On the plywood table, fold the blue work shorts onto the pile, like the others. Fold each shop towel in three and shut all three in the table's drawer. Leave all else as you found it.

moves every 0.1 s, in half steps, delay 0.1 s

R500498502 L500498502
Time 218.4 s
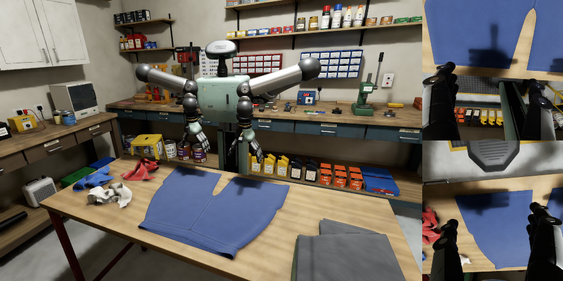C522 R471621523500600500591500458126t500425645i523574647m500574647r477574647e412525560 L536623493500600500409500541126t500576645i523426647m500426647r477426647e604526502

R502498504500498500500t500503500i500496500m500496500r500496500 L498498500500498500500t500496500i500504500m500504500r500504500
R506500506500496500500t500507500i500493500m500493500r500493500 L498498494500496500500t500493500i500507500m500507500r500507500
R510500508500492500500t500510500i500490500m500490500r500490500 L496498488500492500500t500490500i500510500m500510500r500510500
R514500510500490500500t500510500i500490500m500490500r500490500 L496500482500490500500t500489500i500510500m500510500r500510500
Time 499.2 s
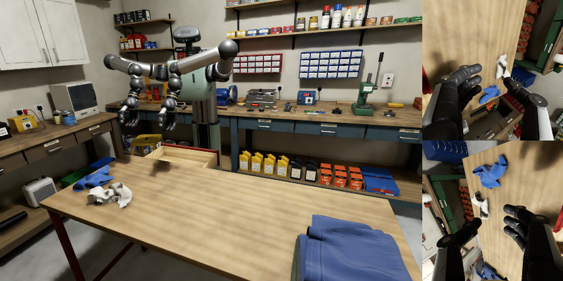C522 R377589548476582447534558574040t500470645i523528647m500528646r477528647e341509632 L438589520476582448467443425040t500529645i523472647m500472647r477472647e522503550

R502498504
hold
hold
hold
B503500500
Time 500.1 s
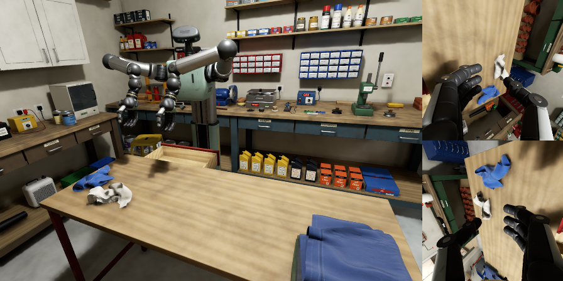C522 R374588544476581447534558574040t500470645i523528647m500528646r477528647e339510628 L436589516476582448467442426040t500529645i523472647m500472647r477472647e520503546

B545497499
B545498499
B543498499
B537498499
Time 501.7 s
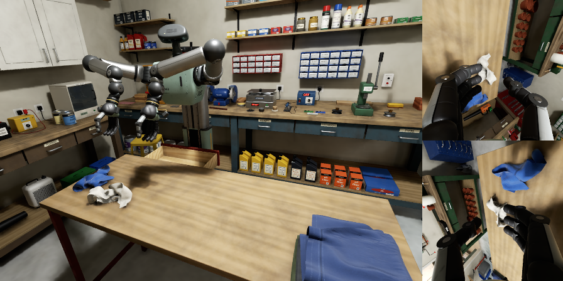C522 R359589517476582448534558574040t500470645i523528647m500528646r477528647e324509601 L421589488476582448466443425040t500529645i523472647m500472647r477472647e505503518

R500508502e500512498 L502508502e498514498
R500524500e500528498 L500524500e498528498
R500540500e500542498 L500540500e498540498
R502548502e500548496 L500548502e496548498
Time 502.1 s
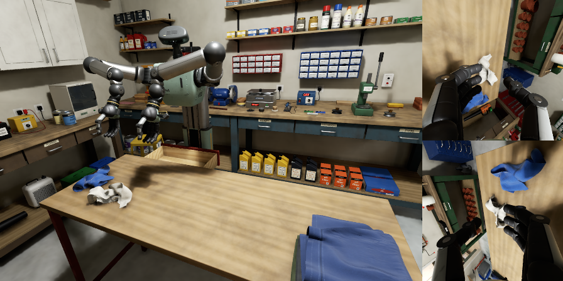C522 R359593517476582447534558574040t500470645i523528647m500528646r477528647e324512601 L421593489476582448466443425040t500529645i523472647m500472647r477472647e505505518

R502550504e500550496 L502550502e496550498
R502542504e500546498 L502542504e498546498
R502536502e500542498 L502536504e498542500
R502536502e502542498 L500536502e498542500
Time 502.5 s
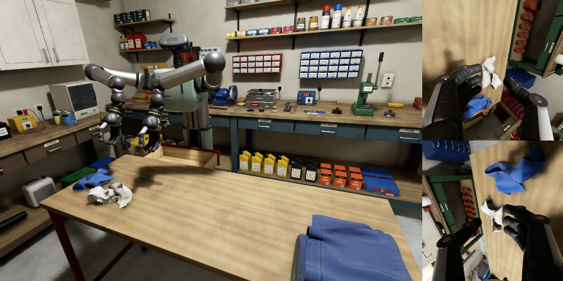C522 R359603517476582447534558574040t500470645i523528647m500528646r477528647e324522600 L421604489476582448466443425040t500529645i523472647m500472647r477472647e505515517

R502540502e502544498 L500540502e498546498
R500542502e500544498 L500540502e498546498
R500538502e500542498 L502538502e498542500
R500528502e502538500 L502530502e500536502
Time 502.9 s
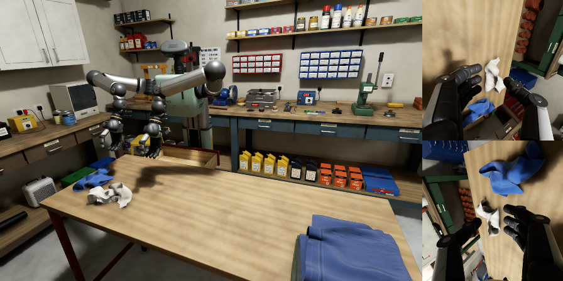C522 R359612517476582447534558574040t500470645i523528647m500528646r477528647e324531600 L421613489476582448466443425040t500529645i523472647m500472647r477472647e505524517

R502514502e502524500 L502514502e500524502
L500500502
hold
hold
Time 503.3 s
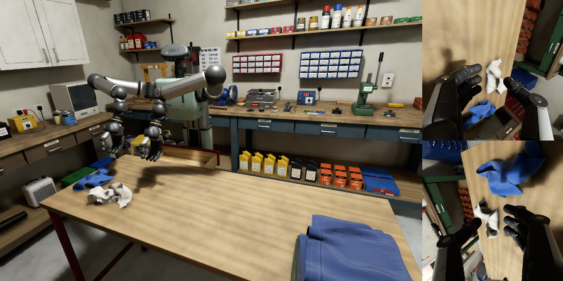C522 R360615517476582447534558574040t500470645i523528647m500528646r477528647e324536601 L421615489476582448466443425040t500529645i523472647m500472647r477472647e505529518

hold
R502504496502500498500t500499500i500501500m500501500r500501500 L496506498500502500500t500499500i500501500m500502500r500501500
R504510488504500496500 L490512496502504498500t500495500i500504500m500505500r500505500
R504520478506500494500 L484520490502508498500t500492500i500508500m500508500r500508500
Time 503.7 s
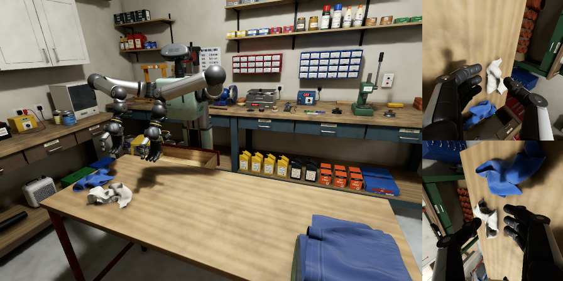C522 R360616517477582448535557575041t500470645i523528647m500529646r477528647e324536600 L420617488476582448465443426039t500529645i523472647m500473647r477472647e505529518

R506526472506498492500 L478528486504510498500t500489500i500510500m500510500r500510500
R505532466508498490500 L474534484504512498500t500495500i500507500m500506500r500506500
R507536460510500490500 L470536482504514498500t500494500i500505500m500506500r500506500
R507538458510500490500 L468538483504516498500t500498500i500501500m500502500r500501500
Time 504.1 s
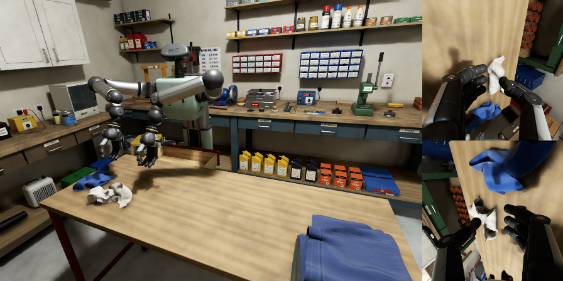C522 R361622510482587453538550578042t500470645i523529647m500529646r477529647e325540597 L415623485473584453458446427021t500520645i523482647m500482647r477482647e502533516

R507536460510498490500 L468538481504516498500t500495498i500502499m500503499r500503499
R507536460510498488500 L468538483504516496500t500497500i500503500m500502500r500502500
R509538460510498488500 L468540483506514496500t500497499i500502499m500502499r500502499
R507538458510498488500 L466538483506514498500t500500501i500501500m500501500r500501500
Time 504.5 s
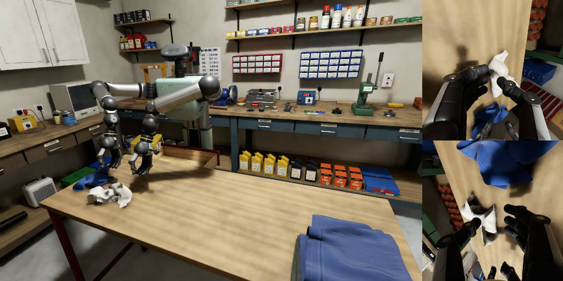C522 R362631500490591460541540582042t500470645i523529647m500529646r477529647e330545589 L408632480471586459448450431014t500516644i523484646m500485647r477485647e497539514

R507538460510498488500 L468538481504514498500t500499500m500501500
R507534464508500490500 L472534482504514498500t500496499i500502500m500503500r500502500
R505528468508500492500 L476528486504512498500t500499500i500499500m500501500r500499500
R506520478506500494500 L482520490502508498500t500501500i500501500m500499500r500500501
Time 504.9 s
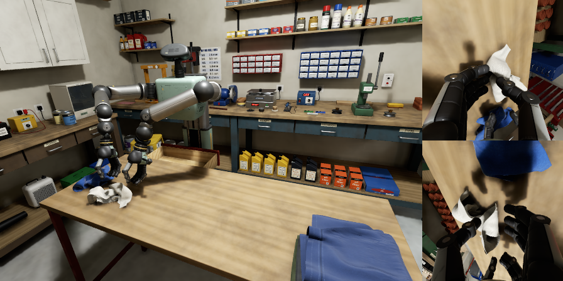C522 R364639492498594467543530585042t500469645i523529647m500529646r477529647e336551582 L401640476469589466440454434010t500515644i523486646m500487646r477486646e490545513

R504512486504500496500 L488514494500506500500
R502506496 L494506500500504500500m500499500
R502500500 Lr500501499
R500498502498500500500 L500498502
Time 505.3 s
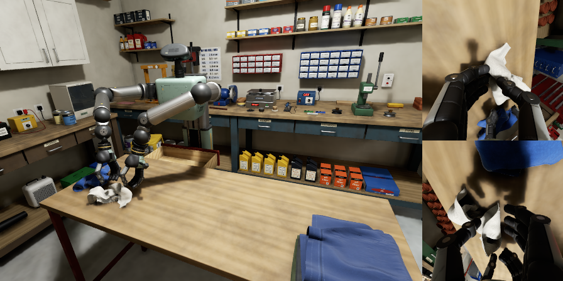C522 R365642489501595470543527586042t500469645i523529647m500529646r477529647e341554578 L398643474468589468437455436013t500516645i523486646m500486647r477485647e487548513

hold
hold
R502500502t500502500i500498500m500499500r500498500 L500500500
R502504502t500501500i500499500r500499500 L500504500498500502500
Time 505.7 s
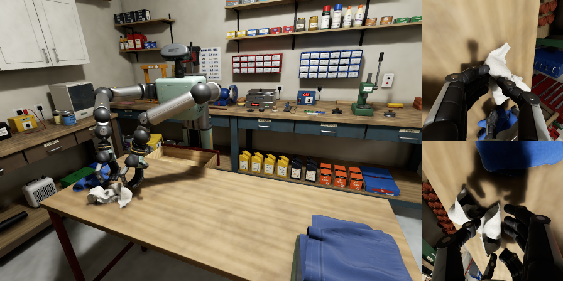C522 R365642489501595469543527586042t500470645i523529647m500529646r477529647e340554579 L398643474468589468438455436013t500516645i523486646m500486647r477486646e487548513

R504510502t500504500i500498500r500498500 L498510500496500504500
R504514500t500501500 L498514498496500504500e496508500
R504518500r500499500 L496516496496500504500
R502522502t500504499i500497499m500498500r500498499 L494516496494500506500
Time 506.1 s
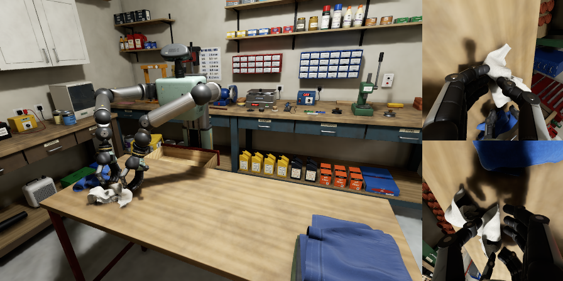C522 R365645488501595469543527586039t500472645i523527647m500528646r477527647e341555578 L398646473466588466439452437013t500516645i523486646m500486647r477486646e487549513

R504522502t500501500i500499500m500499500r500499500 L494518496494498506500
R504520500m500501500 L494518496494498506500
R504518500t500504499i500498500m500498500r500498500 L494516498494500506500
R504518502t500500501i500499500m500499500r500499500 L496514498
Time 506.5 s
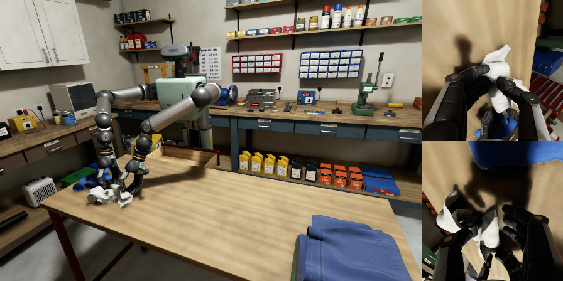C522 R366650488501595469543527586037t500473645i523526647m500528646r477526646e342558577 L396650472463585462441447439013t500516645i523486646m500486647r477486646e487552513

R502512502t500501500m500499500 L498510498496500504500
R500508502t500505499i500497500m500498500r500497500 L498506500
Rt500503500 L500504502
R502500504i500496500m500496500r500496500
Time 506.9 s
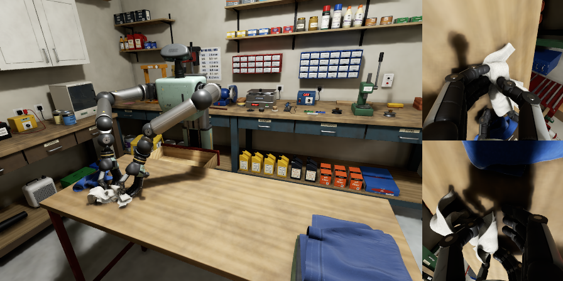C522 R366653488501595469543527586032t500476644i523524646m500526646r477524646e342560577 L395652471461583460442444440013t500516645i523486646m500486647r477486646e488555512

Ri500498500m500496500
Rt500502500m500499500r500499500
Rt500506499i500497500m500498500r500498500
R502500502t500502500r500498500
Rt500502500i500497500m500496500r500497500
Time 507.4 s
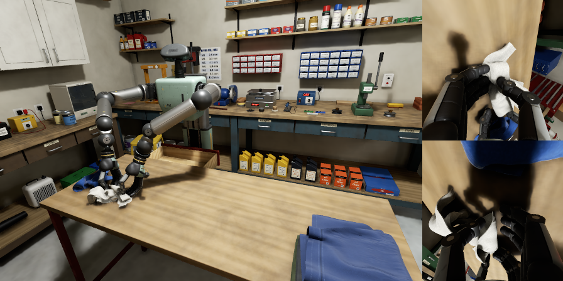C522 R366653488501595469543527586026t500479644i523521646m500522646r477521646e342560577 L395653471461583460442444440013t500516645i523486646m500486647r477486646e487555512

hold
Rm500501500r500500501
Rt500505499i500498500m500499500r500498500
Rt500502500i500498500m500498500
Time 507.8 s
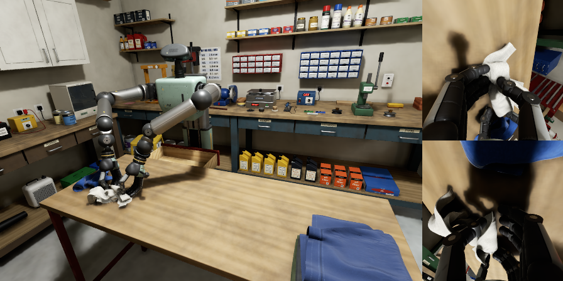C522 R366653488501595469543527586022t500480644i523518646m500520646r477519647e342560577 L395653471461583460442444440013t500516645i523486646m500486647r477486646e487555512

R500500504t500503501i500497501m500496501r500496500
Rt500503501i500496500m500496500r500495500
R502500502t500504500i500495500m500495500r500495500
R502500502t500505500i500494500m500495500r500495500
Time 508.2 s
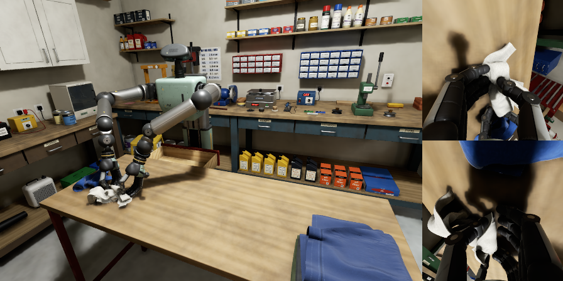C522 R366653488501595469543527586015t500484645i523514647m500516647r477514647e342561577 L395653471461583460442444440013t500516645i523486646m500486647r477486646e487555512

Rt500505500i500495500m500495500r500495500
Rt500504500i500495500m500495500r500495500
Rt500505500i500494500m500495500r500495500
Rt500505500i500494500m500495500r500495500
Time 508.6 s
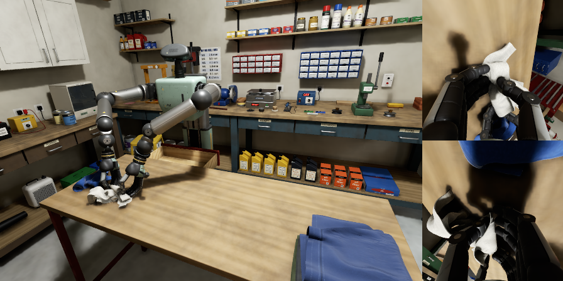C522 R366653488501595469543527586004t500489645i523508647m500511647r477509647e342561577 L395653471461583460442444440013t500516645i523486646m500486647r477486646e487555512

Rt500505500i500494500m500495500r500495500
Rt500505500i500494500m500494500r500495500
Rt500506500r500495500
Rt500507499m500492498
